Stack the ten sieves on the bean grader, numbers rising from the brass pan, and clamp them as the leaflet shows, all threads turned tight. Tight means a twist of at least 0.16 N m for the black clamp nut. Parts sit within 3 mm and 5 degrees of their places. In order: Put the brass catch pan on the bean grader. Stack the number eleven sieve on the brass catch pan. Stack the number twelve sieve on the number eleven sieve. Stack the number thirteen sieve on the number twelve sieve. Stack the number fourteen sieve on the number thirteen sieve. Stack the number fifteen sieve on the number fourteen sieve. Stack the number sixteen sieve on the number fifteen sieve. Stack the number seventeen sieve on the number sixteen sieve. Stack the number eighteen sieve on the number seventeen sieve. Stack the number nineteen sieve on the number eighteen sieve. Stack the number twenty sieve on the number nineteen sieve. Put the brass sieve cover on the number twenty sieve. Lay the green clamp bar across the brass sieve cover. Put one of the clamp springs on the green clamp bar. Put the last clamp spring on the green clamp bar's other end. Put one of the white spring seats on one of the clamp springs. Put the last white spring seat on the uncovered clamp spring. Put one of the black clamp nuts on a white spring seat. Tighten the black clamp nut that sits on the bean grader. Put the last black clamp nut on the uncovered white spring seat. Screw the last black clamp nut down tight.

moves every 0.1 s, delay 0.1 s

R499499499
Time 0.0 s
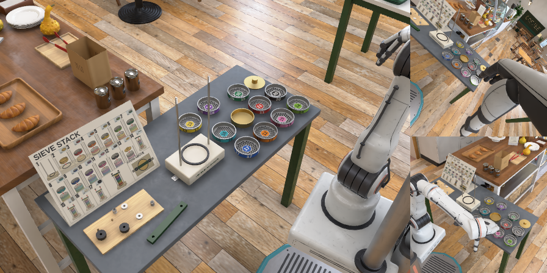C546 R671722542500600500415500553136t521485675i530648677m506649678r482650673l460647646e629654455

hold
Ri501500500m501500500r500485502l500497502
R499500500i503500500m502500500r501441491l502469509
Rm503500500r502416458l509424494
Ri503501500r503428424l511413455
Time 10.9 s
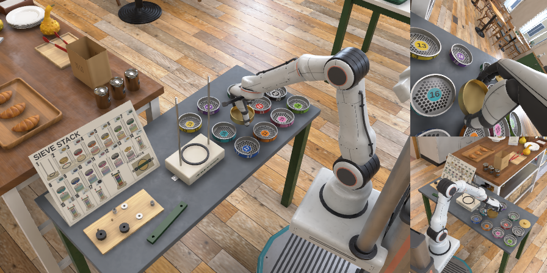C546 R537811578516598506469499595099t522505677i534625678m509626678r486559581l469559574e600684490

R488487446499494500500t500516500r500502498l500500499
R486493445499493500500
R486496445498493500500
R487499445498493499500
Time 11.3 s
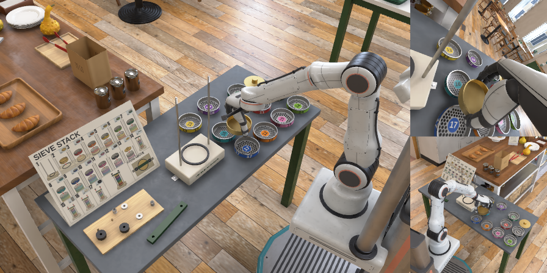C546 R532806556516598509460498592099t522505677i534625678m509626678r486560579l469559572e608680478

R487499444498493499500
R488499445498493500500
R488498448498492500500
R484497453498491500500
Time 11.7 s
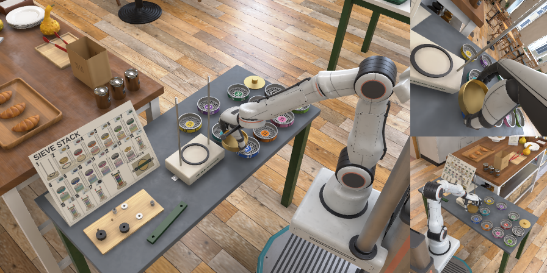C546 R526805532515598511451498587099t522505677i534625678m509626678r486561579l469559572e614679471

R478496460497492499500
R470495469497492499500
R462496476498491500500
R457497486498491500500
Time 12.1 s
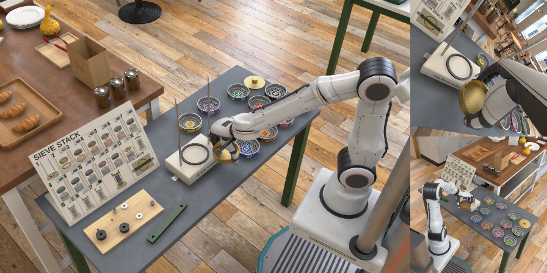C546 R516803516515598512440499580099t522505677i534625678m509626678r486561579l469559572e614679469

R455498495499491500500
R460501507499492501500
R466503515499493502500
R472505522499494502500
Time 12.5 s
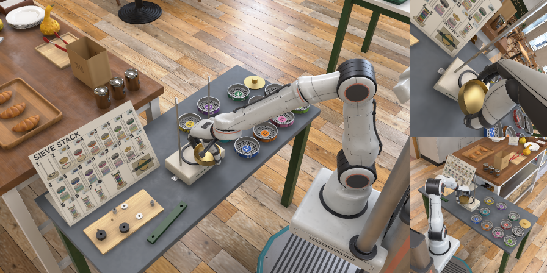C546 R497804515514598512431501572099t522505677i534625678m509626678r486561579l469559572e602681471

R477507524500495501500
R484508521
R489508515500499502500
R495504509
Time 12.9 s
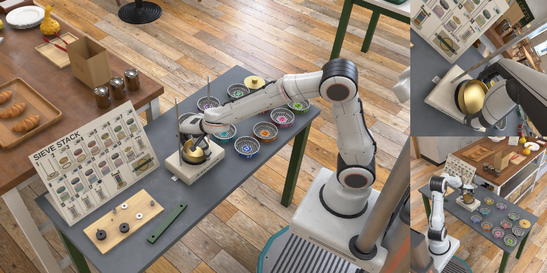C546 R488807524514598512427501568099t522505677i534625678m509626678r486561579l469559572e592684476

hold
R501498501501500501500
hold
hold
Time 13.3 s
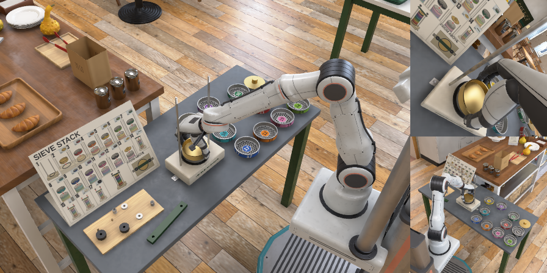C546 R487808525512598513427500568099t522505677i534625678m509626678r486561579l469559572e590685477

R501501500
R500503500
R500505500
R501506500
